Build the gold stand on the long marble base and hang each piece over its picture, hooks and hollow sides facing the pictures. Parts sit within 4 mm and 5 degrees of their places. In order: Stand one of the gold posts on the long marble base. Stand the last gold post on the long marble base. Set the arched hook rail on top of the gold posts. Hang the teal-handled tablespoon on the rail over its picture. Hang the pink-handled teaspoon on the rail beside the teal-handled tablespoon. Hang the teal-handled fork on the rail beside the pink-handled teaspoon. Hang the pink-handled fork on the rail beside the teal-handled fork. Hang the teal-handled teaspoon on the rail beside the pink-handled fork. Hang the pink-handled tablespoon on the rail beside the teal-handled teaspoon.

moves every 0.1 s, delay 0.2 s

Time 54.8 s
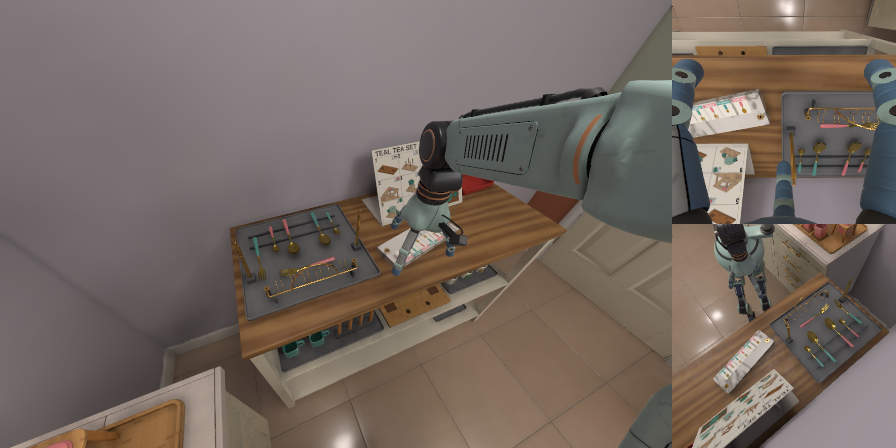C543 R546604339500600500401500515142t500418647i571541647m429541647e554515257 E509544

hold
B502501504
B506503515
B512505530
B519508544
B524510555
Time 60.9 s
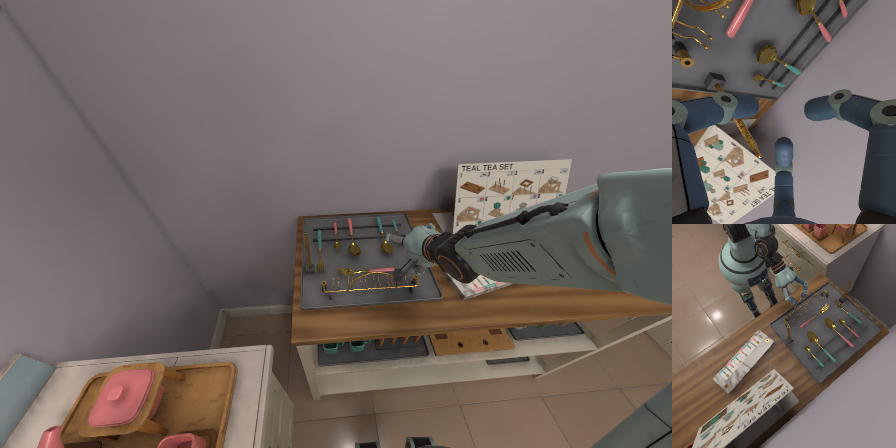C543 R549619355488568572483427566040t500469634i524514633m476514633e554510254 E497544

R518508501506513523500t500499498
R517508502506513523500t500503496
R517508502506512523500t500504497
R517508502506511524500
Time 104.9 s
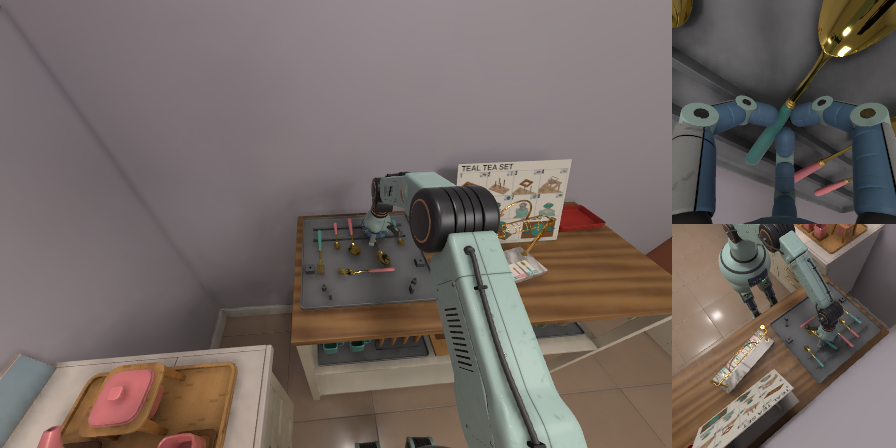C543 R535663402497599513403500477013t500485634i513508633m487508633e546562318 E497544

Rm504497500
Rm504497500
Rm504497500
Rm501498499
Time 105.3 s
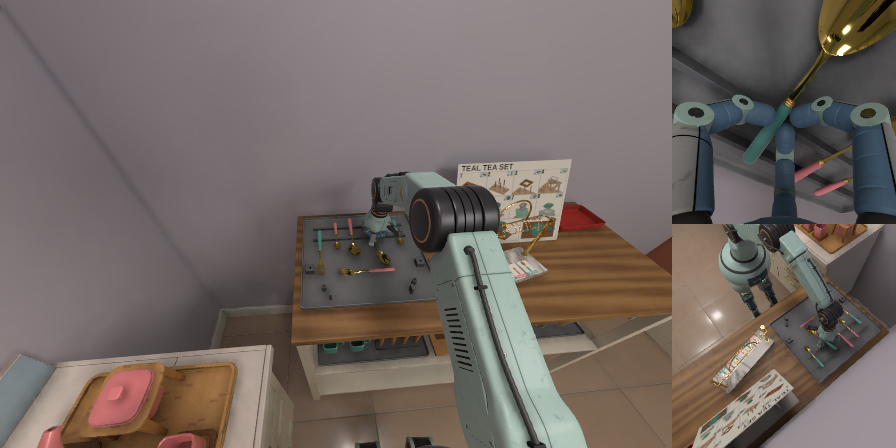C543 R535663402497599513403500477011t500483633i513507632m492506633e546562318 E497544

Rt500503498i497498498m502497497
Rt500505498i495497497m504496496
R500500500
R500496500
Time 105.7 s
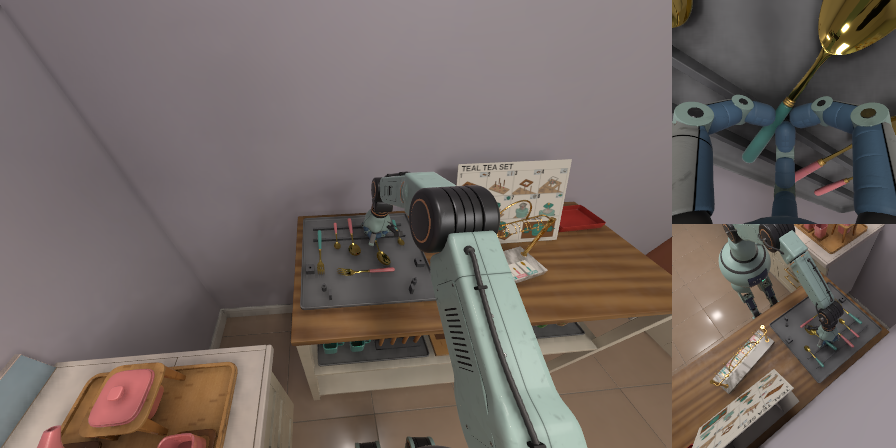C543 R535663402497599513403500477009t500483632i512507632m494505633e546562318 E497544

R500491500t500505498m504496496
R500485500t500505497i498497499m504495496
R500481500t500506496i497497498m505494495
R500484500
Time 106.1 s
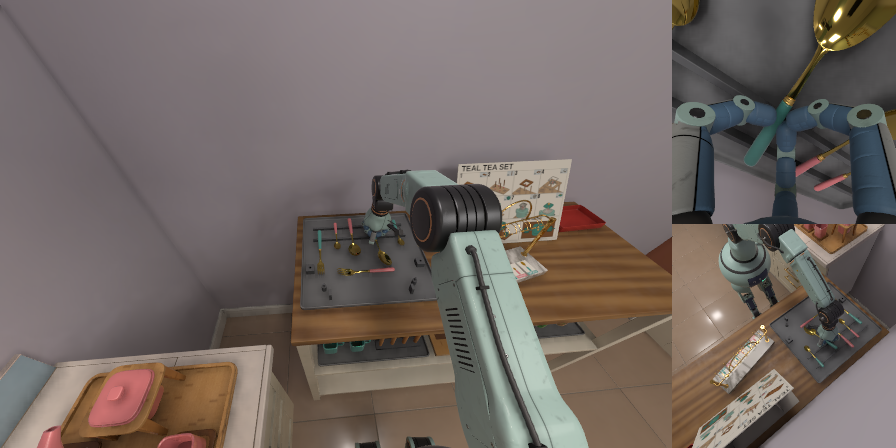C543 R536661402497599513403500477007t500484633i509506631m495506632e546561317 E497544

R500489500
hold
hold
hold
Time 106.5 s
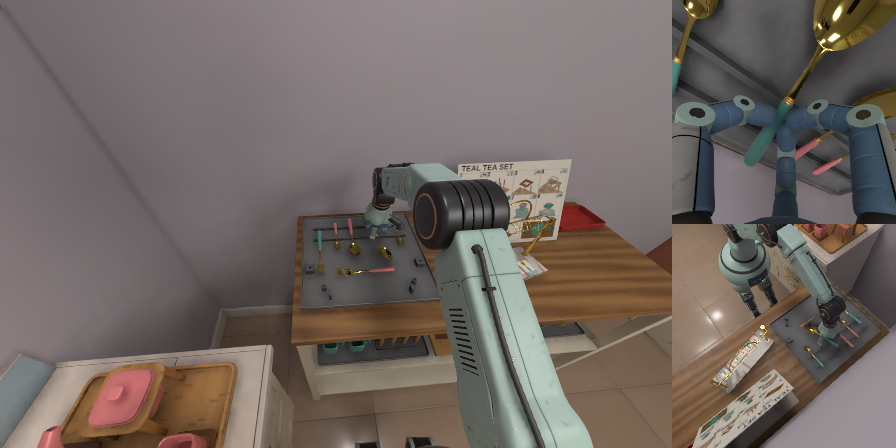C543 R536655402497599513403500477006t500484633i509506631m495506632e546557315 E497544

R504493491501504499500
R509485481503509499500
R514475471505515499500
R518470463506520499500
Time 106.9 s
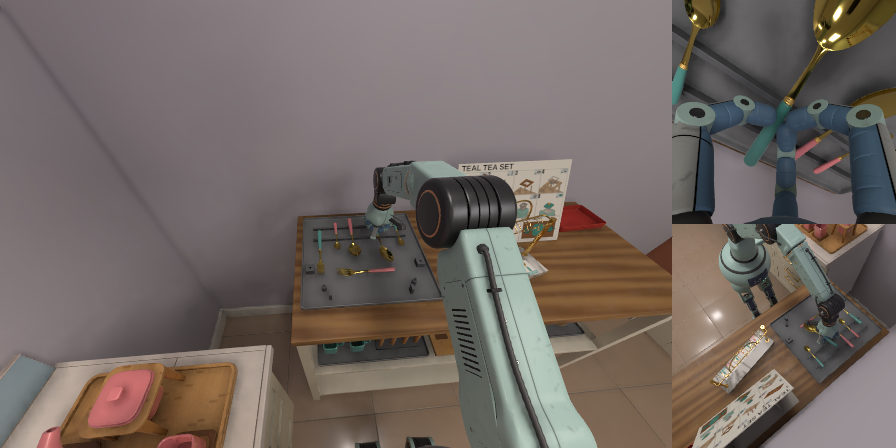C543 R537653399498599514402501481006t500484633i509506631m495506632e547555314 E497544

R521468460508522500500
R523469460510522501500m504493496
R525470461512523503500
R525471463513523505500
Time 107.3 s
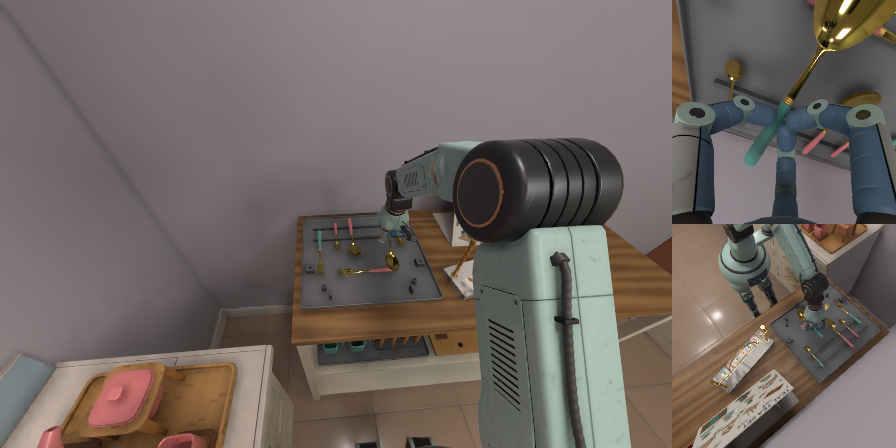C543 R545640384504597526401501511006t500484633i509506631m495506632e549535298 E497544

R525473465513523506500
R526476467514523507500
R527478470514522509500
R527480473514521510500
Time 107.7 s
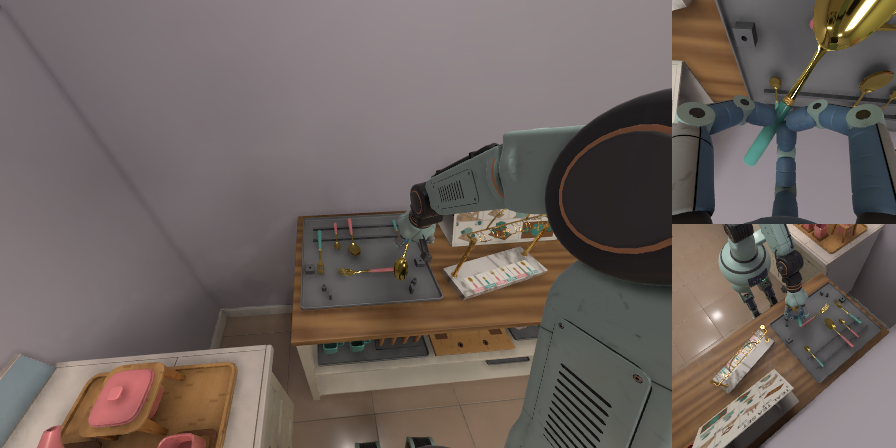C543 R557628368508590543411487543006t500484633i509506631m495505632e553519276 E497544

R527482476514521511500
R527484479514521512500
R527486481514520513500
R528488482514519513500t500507495i499497498m503493495
